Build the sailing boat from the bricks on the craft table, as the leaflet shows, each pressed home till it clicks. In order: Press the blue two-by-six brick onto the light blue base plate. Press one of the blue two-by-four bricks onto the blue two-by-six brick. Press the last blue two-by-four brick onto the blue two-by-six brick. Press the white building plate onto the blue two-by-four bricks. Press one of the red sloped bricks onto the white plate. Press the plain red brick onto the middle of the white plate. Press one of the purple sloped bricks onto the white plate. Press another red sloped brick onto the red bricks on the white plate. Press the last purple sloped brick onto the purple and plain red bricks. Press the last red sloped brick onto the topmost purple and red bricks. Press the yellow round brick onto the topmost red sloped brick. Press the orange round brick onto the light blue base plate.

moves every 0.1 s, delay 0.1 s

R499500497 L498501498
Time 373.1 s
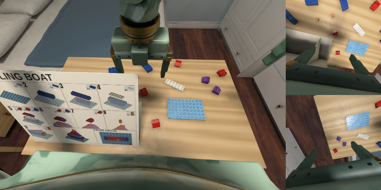C563 R595555300501600500400501506110e629513239 L500566301501600501600499495110e421510302

L496500499
L492499500
L485497500
L477496500
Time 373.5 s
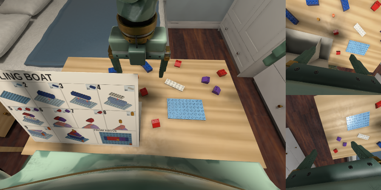C563 R595555300501600500400500505110e629514239 L498566301500600501600500495110e420509302

L469494501
L462492502
L455490503
L450489503e474501489
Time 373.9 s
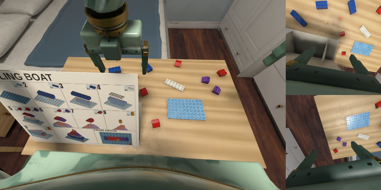C563 R595555300500600500400500505110e629514239 L484562302501600501600499495110e408509298

L445488504
L442488504
L441487504
L441486504
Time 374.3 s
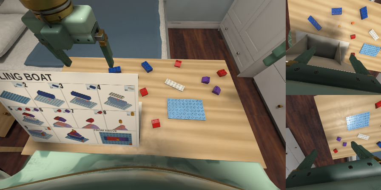C563 R595555300500600500400500505110e629514239 L463557303501600501600499495110e386511286

L442487504
L444488504
L448489504
L453490504
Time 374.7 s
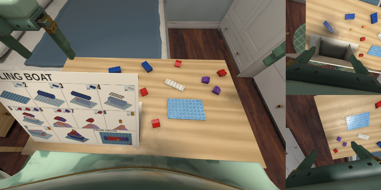C563 R595555300500600500400500505110e629514239 L439551305501600501600499495110e370514269

L459492503
L466493503500500500500
L475495502
L484498501
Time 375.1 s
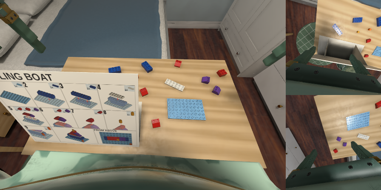C563 R595555300500600500400500505110e629514239 L421547307501600501600499495110e364518258

L490499500
hold
hold
hold
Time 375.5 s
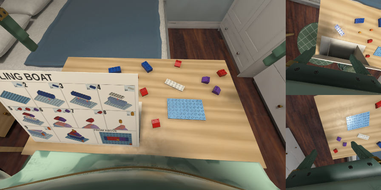C563 R595555300501600500400501505110e629514239 L418546307501600501600499495110e363519256

hold
hold
R496499498 L497502499
hold
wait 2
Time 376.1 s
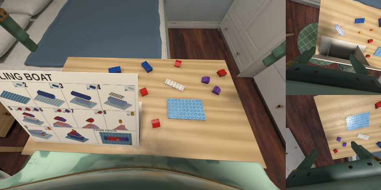C563 R594555300501600500400501505110e629514239 L417546307501600501600499495110e363519256

R498499499
R498494498e502506499 L498496498e511483518
R498486497501500500500e502501499 L498488498e512474515
R498478497e502495498 L498480497e513466514
R498474498e501489499 L498475497e514461513
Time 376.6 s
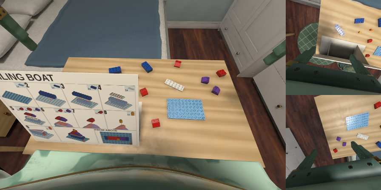C563 R594554300501600501400501505110e629514240 L418546308501600501600499495110e363518256

R497476498e500487499 L497477499e514462513
R497480499e500490499 L497482500e513466514
R498482500e501491499 L498484500e513467515
R498480499e500488498 L498482499e514464514
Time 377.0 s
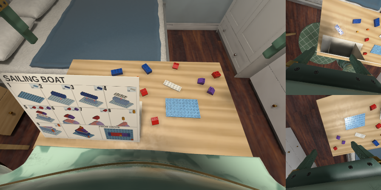C563 R594552305501600501400500505110e629516244 L417544312501600501600499495110e364516259

R497481499e500488499 L498482499e514464514
R497487500500500500500e500491499 L498488500e514467515
Re501499500 L498497501e513476516
hold
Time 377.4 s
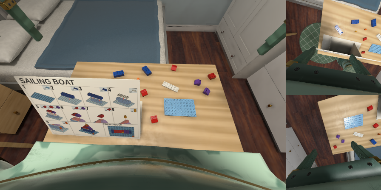C563 R594555309501600501400501505110e628517249 L418546316501600501600499495110e365516262

R498500500
L498500499500500500500
L498500499
B500501501
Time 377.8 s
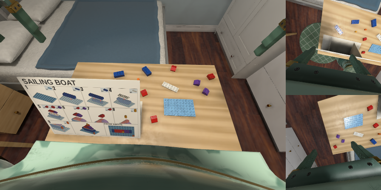C563 R594556310500600500400500506110e628518249 L418548317501600501600499495110e365516262

B499506508
B497515522
B495525538
B493534552
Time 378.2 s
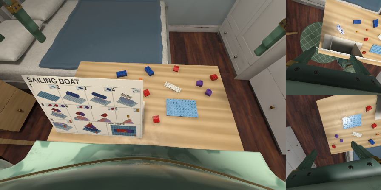C563 R594556310500600501400500506110e625518251 L417547317500600501600500495110e362516260

B491541561
B490545567
B490547569
B490546567
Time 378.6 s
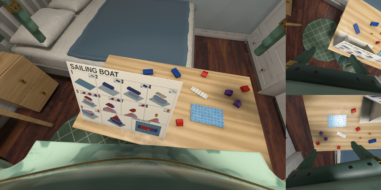C563 R594556310500600500400500505110e628518249 L417547317500600501600500495110e365516262

B492550554
R515511507 B494540546
B496525539
B497513526
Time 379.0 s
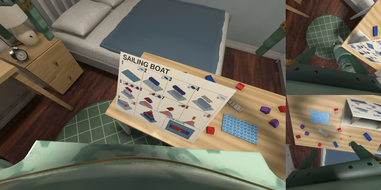C562 R600556313501600500400501505110e635521251 L423549320501600501600499495110e374514269

hold
R503502500500500500500
hold
hold
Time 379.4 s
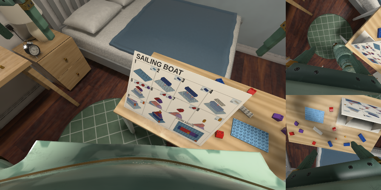C562 R600556313501600501400501506110e635521252 L423548320501600501600499495110e374514270

hold
hold
hold
hold
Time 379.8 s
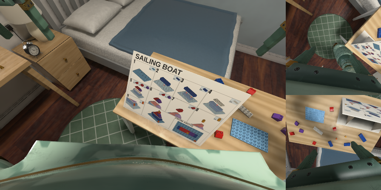C562 R600556313501600500400501506110e635521252 L423548320501600501600499495110e374514270

hold
R498505508500500500460
R495512519500499500460
R484523530500497500460
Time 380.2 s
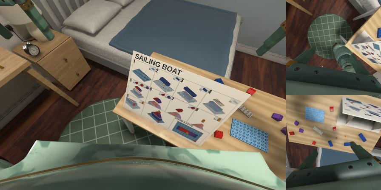C562 R600556313501600501400501506106e634521253 L423548320501600501600499495110e374514270

R473532536500494500475
R465538536500491500500
R461540533501490500500
R458542530501489501500
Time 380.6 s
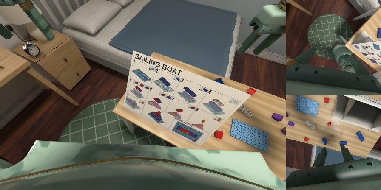C562 R589569329501600499400501497045e628523268 L423548320501600501600499495110e374514270

R457543528501488501500
R456543525501488501500
R455543523501489500500
R454544520501489500500
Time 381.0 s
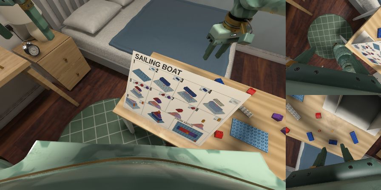C562 R571587341501600499402500480045e616531285 L423548320501600501600499495110e374514270

R453544517501488501500
R453546513501489501500
R454547509501490501500
R458547504501492501500
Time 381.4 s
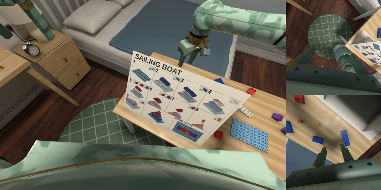C562 R553604348500600499406500466045e599542297 L423548320501600501600499495110e374514270

R464544498501494500500
R477535496
R488524496
R496514497
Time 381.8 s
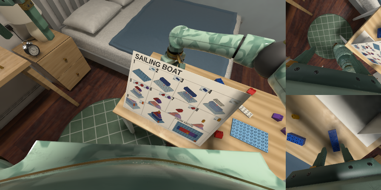C562 R536625349501600499410500456045e586553301 L423548320501600501600499495110e374514270

R499508498
hold
hold
hold
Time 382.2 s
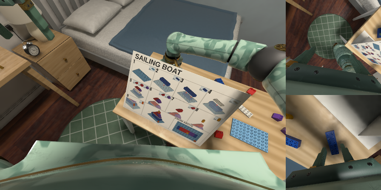C562 R535629348501600500410500456045e585556300 L423548320501600501600499495110e374514270

hold
hold
R502502500
R503502501
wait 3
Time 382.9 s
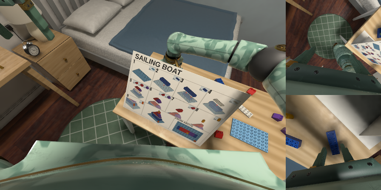C562 R535629349500600500410500456045e586556300 L423548320501600501600499495110e374514270

R500504499
R500508499500499501500
R501512499
R501514500
R500516500
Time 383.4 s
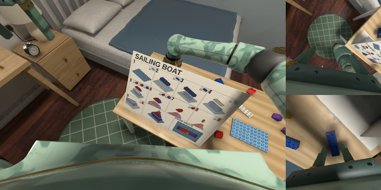C562 R536632348500600500411500455045e585557300 L423548320501600501600499495110e374514270

R500516500
R500511500
R500507499500500500460
R500503500500500500460
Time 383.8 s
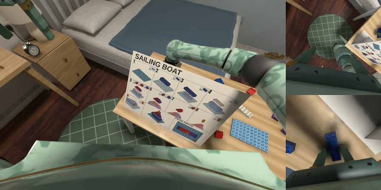C562 R536638349500600500411499455045e584561299 L423548320501600501600499495110e374514270

R500502500500500500469
hold
R501500500
R504493500
R510484500
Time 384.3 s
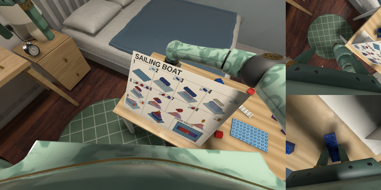C562 R536638349500600500411500455031e584561299 L423548320501600501600499495110e374514270

R526480494500498500500e529481495
R543481486500496500500
R552486477500494500500
R555491471500492500500
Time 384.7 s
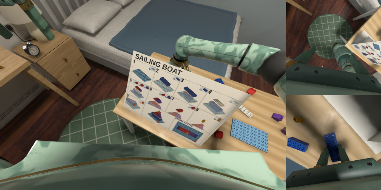C562 R544631347500600500411500453031e596555296 L423548320501600501600499495110e374514270

R555495467499490500500
R554498464499489500500
R552500462499488500500
R551501461499489500500
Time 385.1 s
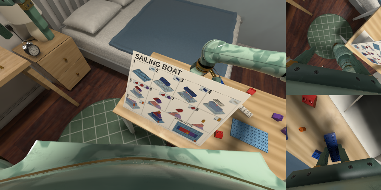C562 R567627334499600501418500443031e617552281 L423548320501600501600499495110e374514270

R550502460499489500500
R549503459499489500500
R548504458500489499500
R547504457500489499500
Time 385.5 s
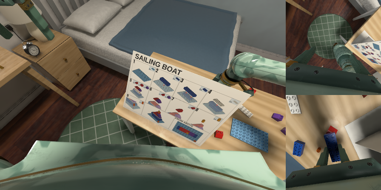C562 R592627315499600500431499428031e632548259 L423548320501600501600499495110e374514270

R545504455499489500500
R543505455499489500500
R542506454500490500500
R540507453500491500500
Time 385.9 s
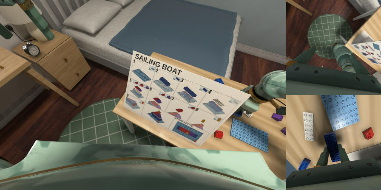C562 R612629296500600500444500417031e639542237 L423548320501600501600499495110e374514270

R534509452500493500500
R528510456500496500500e497486464
R517509467
R507508480
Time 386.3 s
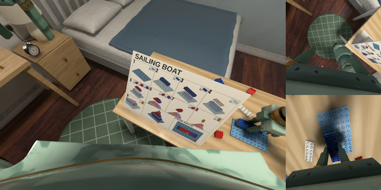C562 R627632278500600500452500412031e639534219 L423548320501600501600499495110e374514270

R501509489499500500500
R500509495
R500506498
hold
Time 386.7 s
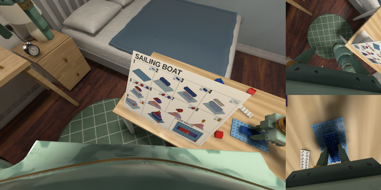C562 R630635270500600500453500412031e639533217 L423548320501600501600499495110e374514270

hold
R500502500
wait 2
R499500500502500496500
R499498500504500492500
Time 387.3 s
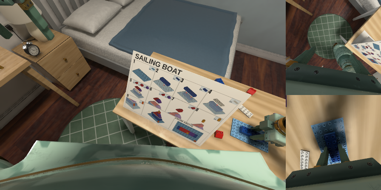C562 R630636270500600500453500412031e639533217 L423548320501600501600499495110e374514270

R500499500504500494500
hold
R501502501500500501500
R502503501499500502500
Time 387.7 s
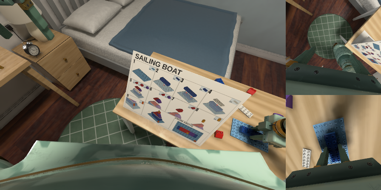C562 R630635270507600504453507412031e638532215 L423548320501600501600499495110e374514270

R502503500497500504500
R502504500497500505500
R501506500498500504500
R500509499499500502500
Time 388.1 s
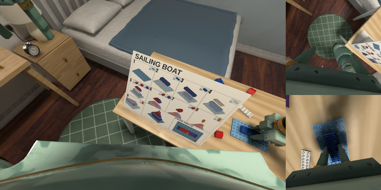C562 R631636270501600501453501412031e639533217 L423548320501600501600499495110e374514270

R499512499
R499515499
R499515499
hold
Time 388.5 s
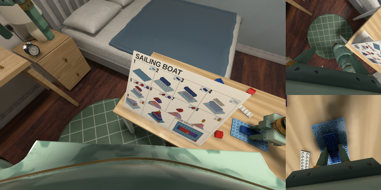C562 R631637271501600501453501412031e639534218 L423548320501600501600499495110e375514270

R500505499
R500500499
R500499499
hold
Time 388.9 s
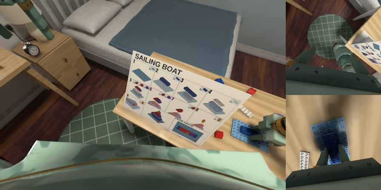C562 R630637270500600500453500412031e639534218 L423548320501600501600499495110e374514269

hold
hold
R500502500
R500502500500500500511
R500502500
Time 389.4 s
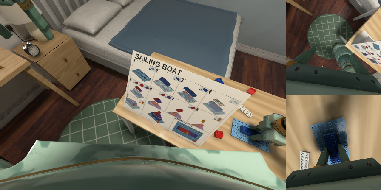C562 R630637270500600500453500412031e639534218 L423548320501600501600499495110e374514270

hold
hold
R500500499
R500495499
R500490500
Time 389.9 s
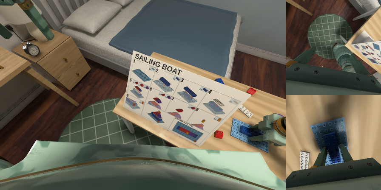C562 R630637270500600500453500412042e639534218 L423548320501600501600499495110e374514270

R500487500
R500487499
R500493499
hold
